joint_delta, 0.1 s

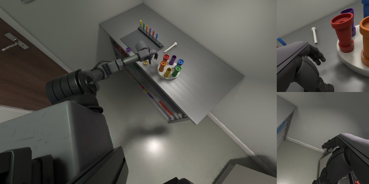R joints -9 120 130 72 -39 61, 486 -386 1225, 0 0 -100, 100 0 0, 96, tips 15 -12 123, 26 105 124, 5 106 125, -16 106 122, -40 102 103. L joints 5 42 86 36 -53 29, 518 550 907, 10 -18 -98, -90 -43 -1, 61, tips 15 -9 124, 24 -85 125, 5 -85 125, -11 -40 66, -27 -38 59. Torso joints 766. Base. Head 69 69. Camera 180 52 1613, 13 34 -93, 93 -36 0

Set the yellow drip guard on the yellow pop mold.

R500501500499500501500 L420551571458489541501t500500500i500501500m500500500r500500499l500500500 B500500500
